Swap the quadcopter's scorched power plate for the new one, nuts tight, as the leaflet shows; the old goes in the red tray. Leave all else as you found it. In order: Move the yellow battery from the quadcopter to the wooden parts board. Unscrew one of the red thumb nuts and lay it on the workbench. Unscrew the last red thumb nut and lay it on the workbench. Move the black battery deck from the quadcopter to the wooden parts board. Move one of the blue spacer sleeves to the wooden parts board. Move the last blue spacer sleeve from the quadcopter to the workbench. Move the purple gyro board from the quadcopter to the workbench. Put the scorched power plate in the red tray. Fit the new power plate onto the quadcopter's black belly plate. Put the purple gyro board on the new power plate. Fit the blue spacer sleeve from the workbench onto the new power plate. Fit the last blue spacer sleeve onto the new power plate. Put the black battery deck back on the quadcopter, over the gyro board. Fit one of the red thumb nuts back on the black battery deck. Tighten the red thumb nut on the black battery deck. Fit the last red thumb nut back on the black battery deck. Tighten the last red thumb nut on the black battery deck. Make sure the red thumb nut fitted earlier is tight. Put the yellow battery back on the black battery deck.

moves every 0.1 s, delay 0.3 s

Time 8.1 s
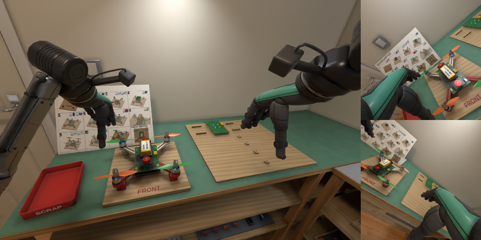C527 R547543323500600501481499598096t515488623i521606624m504606625r487607622l472604602e613551278 L449556343500600499519499402096t515512623i521394624m504394625r487393622l472396602e416568275 E489519

hold
L496499496
L491498490e488500494
L482497481e474496487
L473496472e462494478
L465496464e457495470
L461496460500500500500e454494462
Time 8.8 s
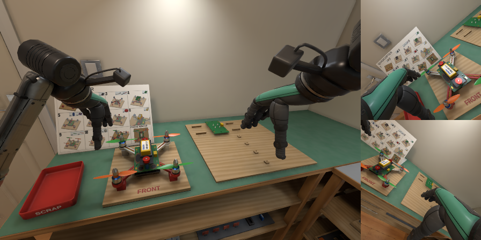C527 R547543323500600501481499598096t515488623i521606624m504606625r487607622l472604602e613551278 L447556340500600499519499402096t515512623i521394624m504394625r487393622l472396602e414568273 E489519

L460497459e451488453
L460499458e450482442
L462501459e454476433
R500499499 L463501461500501500500e461468426
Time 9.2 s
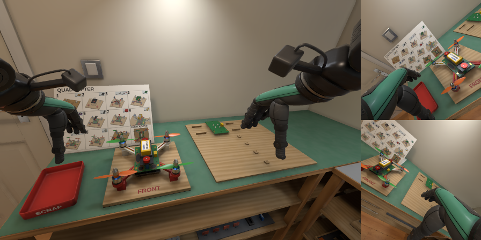C527 R547543323500600501481499598096t515488623i521606624m504606625r487607622l472604602e613551278 L432554326500600500519500402096t515512623i521394624m504394625r487393622l472396602e397566262 E489519

L470501468e472467431
L479502478e485474449
L488501488
hold
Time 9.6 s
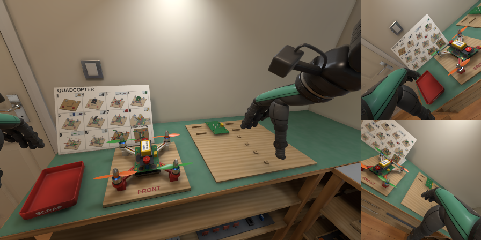C527 R547543323500600501481499598096t515488623i521606624m504606625r487607622l472604602e613551278 L416555309499600501519501402096t515512623i521394624m504394625r487393622l472396602e378556234 E489519

hold
hold
hold
R500500500
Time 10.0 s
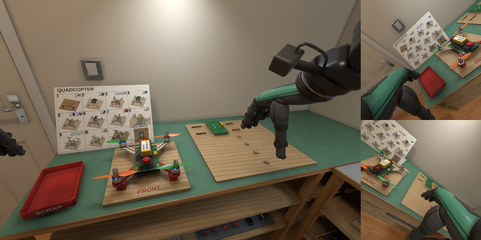C527 R547543323500600501481499598096t515488623i521606624m504606625r487607622l472604602e613551278 L412555305500600500518500402096t515512623i521394624m504394625r487393622l472396602e373548219 E489519

R500501501499497499500
R500504503496493497500
R499506505494488496500e499497502
R499508506492484495500e500495502
R500510508491479494500e499495503
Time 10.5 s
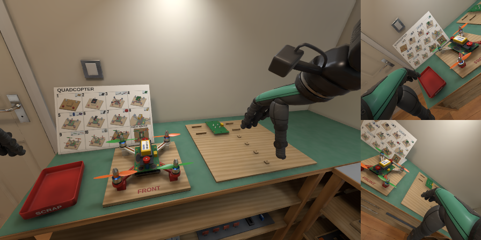C527 R547543323501600500479500598096t515488623i521606624m504606625r487607622l472604602e613552278 L412555305500600500518500402096t515512623i521394624m504394625r487393622l472396602e374549220 E489519

R500512510490475494500e497496505
R500513512490472496500e498495504 L500499500
R501514513491470498500e497495504
R502514515492468500500e498493504
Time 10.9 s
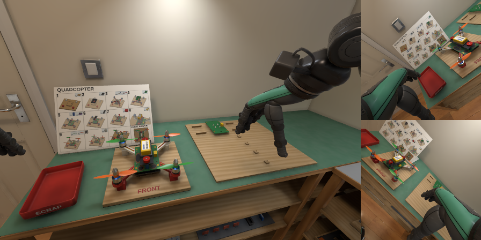C527 R548547325510599490458513590096t515488623i521606624m504606625r487607622l472604602e612550280 L412555305500600500518500402096t515512623i521394624m504394625r487393622l472396602e374549220 E489519

R503514517493468503500e497492505
R505515519494468505500e497493505
R505514521497470507500e496493505
R506513521499473509500e497493504
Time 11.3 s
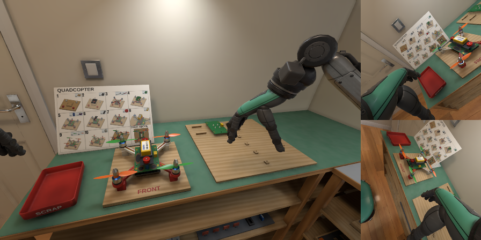C527 R548553331520596483425527560096t515488623i521606624m504606625r487607622l472604602e610548282 L412555305500600500518500402096t515512623i521394624m504394625r487393622l472396602e373549220 E489519

R507512521501475510500e497493504
R508511520503478511500e498493503
R508510520504482511500e498492503
R508509518505486509500e499494501
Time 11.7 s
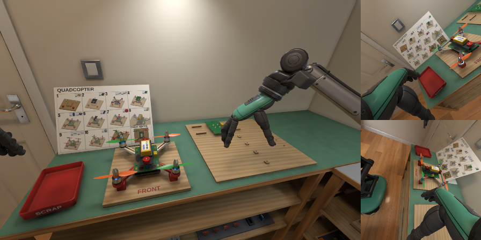C527 R550559339518597486405521521096t515488623i521606624m504606625r487607622l472604602e609545284 L412555305500600500518500402096t515512623i521394624m504394625r487393622l472396602e374549219 E489519

R507507515506489508500e499496502
R506504512505491506500e499497501
R505503509504494504500e499497501
R503501505502497502500
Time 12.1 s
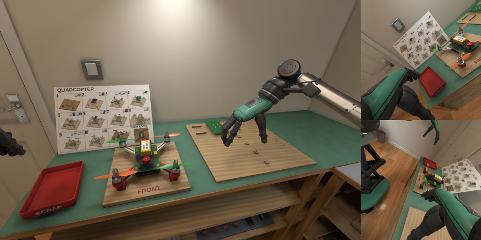C527 R553563348507600494400506494096t515488623i521606624m504606625r487607622l472604602e608542286 L412555305500600500518500402096t515512623i521394624m504394625r487393622l472396602e373549220 E489519

R502500501501499501500
hold
R500500500
hold
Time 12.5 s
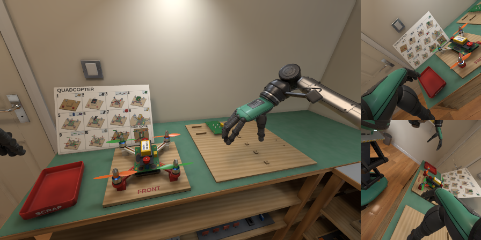C527 R555565352500600500401500485096t515488623i521606624m504606625r487607622l472604602e607541286 L412555305500600500518500402096t515512623i521394624m504394625r487393622l472396602e374549219 E489519

hold
B502506501
B506516503
B510527504
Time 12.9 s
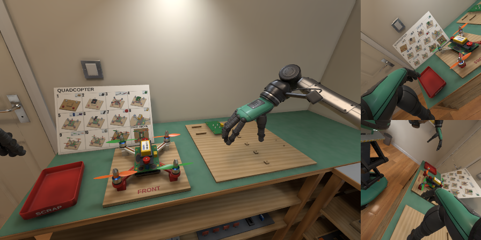C527 R555565353500600500401500484096t515488623i521606624m504606625r487607622l472604602e607541286 L412555305500600500518500402096t515512623i521394624m504394625r487393622l472396602e373549220 E489519

B514537506
B518546508
B520553509
B522558510
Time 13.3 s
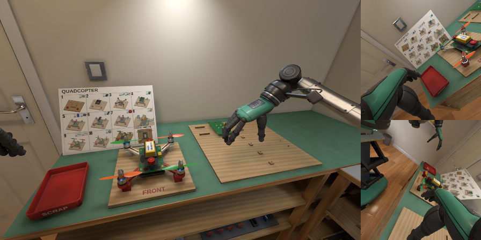C527 R555565353499600500401499485096t515488623i521606624m504606625r487607622l472604602e606541287 L411555305499600500518500402096t515512623i521394624m504394625r487393622l472396602e372549220 E489519

B523562510
B524563510
B523562510
B522558510
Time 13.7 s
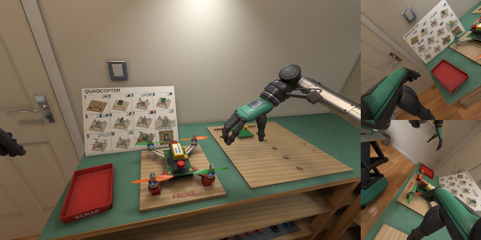C527 R555565353500600500401500485096t515488623i521606624m504606625r487607622l472604602e607541286 L412555305499600500518500402096t515512623i521394624m504394625r487393622l472396602e373549219 E489519

B520553509
B517545508
B513536506
B509525504
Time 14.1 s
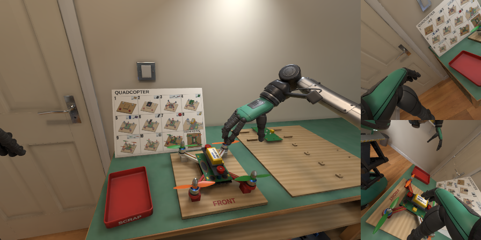C527 R555565352500600500401500484096t515488623i521606624m504606625r487607622l472604602e608541286 L412556305500600500518500402096t515512623i521394624m504394625r487393622l472396602e374549219 E489519

B505514502
hold
hold
hold
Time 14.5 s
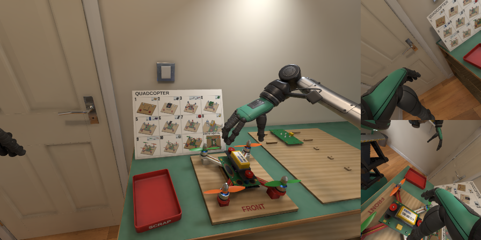C527 R555565353501600500401501484096t515488623i521606624m504606625r487607622l472604602e608541286 L412556305500600500518500402096t515512623i521394624m504394625r487393622l472396602e375549219 E489519

hold
hold
hold
hold
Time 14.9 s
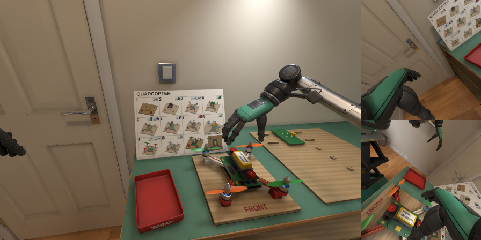C527 R555565353500600500401500485096t515488623i521606624m504606625r487607622l472604602e607541286 L412555305499600500518500402096t515512623i521394624m504394625r487393622l472396602e373549220 E489519

hold
E491502
E468507
E435514
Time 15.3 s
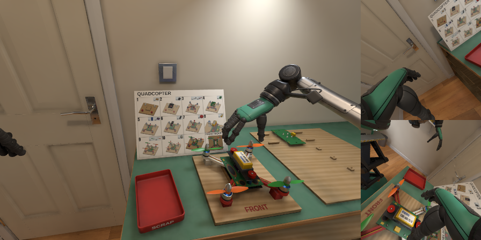C527 R555565353500600500401500484096t515488623i521606624m504606625r487607622l472604602e607541286 L412555305500600500518500402096t515512623i521394624m504394625r487393622l472396602e374549220 E489519

E405520
E391522
E397521
E424516
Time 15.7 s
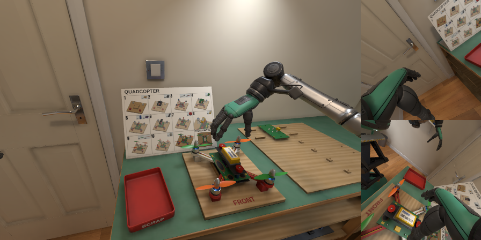C528 R542564358500600500403500474096t515488623i521606624m504606625r487607622l472604602e601541297 L404555295500600500529500404096t515512623i521394624m504394625r487393622l472396602e375548206 E483520

hold
hold
hold
hold
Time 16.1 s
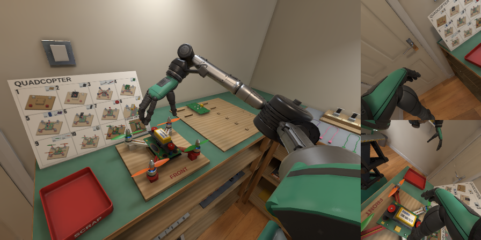C532 R484563364500600500423500437096t515488623i521606624m504606625r487607622l472604602e563539333 L385554250500600500566500425096t515512623i521394624m504394625r487393622l472396602e395547157 E458525

hold
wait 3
Ri501500500r500492501l500499501
Ri502500500m501500500r500462496l502480507
Ri502500500m502500500r502437471l505448498
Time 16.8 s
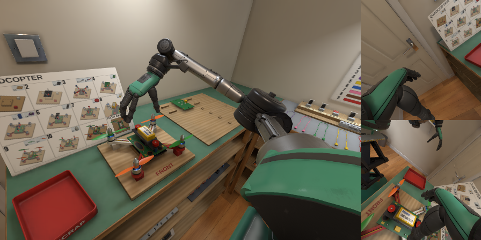C532 R475563363500600500427500432096t515488623i521606624m504606625r487607622l472604602e556539337 L383554243500600500571500429096t515512623i521394624m504394625r487393622l472396602e400547151 E454526

Rr502447450l507438471
Rr502474452l505459452
Rr501496473l502486462
Rl500500483
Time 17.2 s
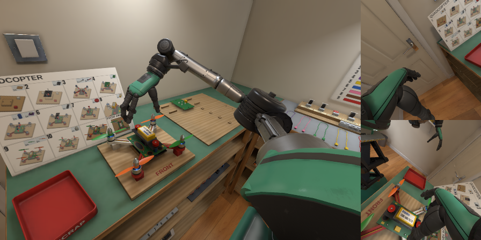C532 R475563363500600500427500432096t515488623i523605624m505606625r488552606l475565607e556539337 L384554243500600500571500429096t515512623i521394624m504394625r487393622l472396602e400547151 E454526

hold
R501501500t500505501i501491501m500494500r500500499l501501498
R502503500t500511501i501486501m500489500r500500499
R502504500t500512501i500486500m500488500
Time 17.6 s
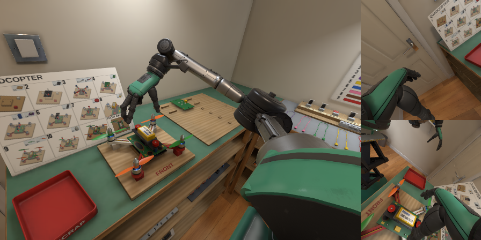C532 R475563363500600500427500432096t515488623i523606624m506606625r490540567l478538562e556539337 L383554243500600500571500429096t515512623i521394624m504394625r487393622l472396602e400547151 E454526

R502504500500499500500t500513500i500489500m500488500l500500499
R502505500t500512500i500495500m500488500
R503506499t500506500i500494500m500490500
R503510499t500506500i500495500m500495500
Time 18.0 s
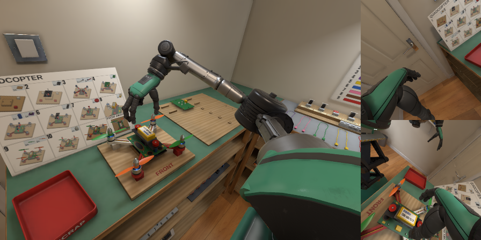C532 R476564363500600500427500432078t515499624i524590625m506595625r490540566l479539560e556540337 L383554243500600500571500429096t515512623i521394624m504394625r487393622l472396602e400547151 E454526

R502518500t500504500i500498500
R502525500500499500500t501518499i499493500m500493499r500500498l500500498
R501528500t500502500i500498500m500499500r500500499l501500500
R500524500500500500500t500498500i501500500r500500501l500500501
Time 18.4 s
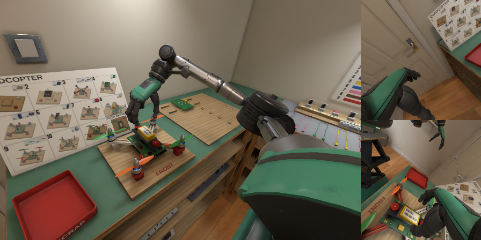C532 R477568363500600500428500431059t515509624i524583625m506584625r490540566l479539560e558541337 L383554243500600500571500429096t515512623i521394624m504394625r487393622l472396602e400547151 E454526

R500516500i500503500r500500501l500500501
R500508500i500502500
R500503499
R500501499t500499500
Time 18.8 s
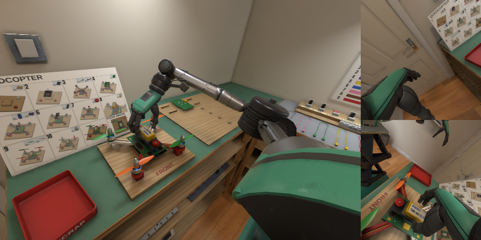C532 R477579363500600500428500431053t515514624i524581625m506582625r490540566l479539560e559544336 L384554243500600500571500429096t515512623i521394624m504394625r487393622l472396602e400547151 E454526

hold
hold
Rt500503500i500497500m500497500
Rt500509500i500492500m500492500
Rt500512500i500488500m500488500
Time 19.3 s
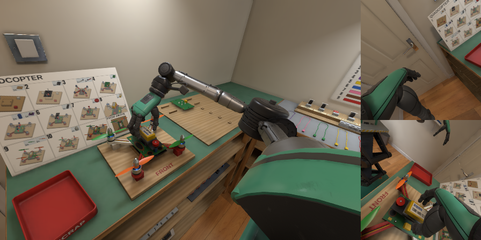C532 R477580363500600500428500431056t515511624i524582625m506583625r490540566l478539560e560544336 L383554243500600500571500429096t515512623i521394624m504394625r487393622l472396602e400547151 E454526

Rt500511500i500488500m501488500
Rt500500499i500499500m500499500
Rt500506499i500497499m500498499r500500499l500500499
Rt501516496i499493498m500493497r500500497l501500497
Rt502528492i498486496m500486495
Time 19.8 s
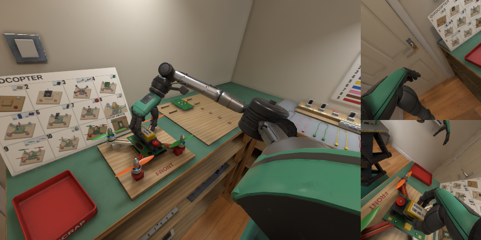C532 R477580363500600500428500431034t515522624i524571625m506571625r490540566l478539560e560544336 L383554243500600500571500429096t515512623i521394624m504394625r487393622l472396602e400547151 E454526

Ri498486497r500500497l501501497
R500496500i499485497m499487496r500500497l501501497
R500493500t502525492
R500489500r500500497l500500498
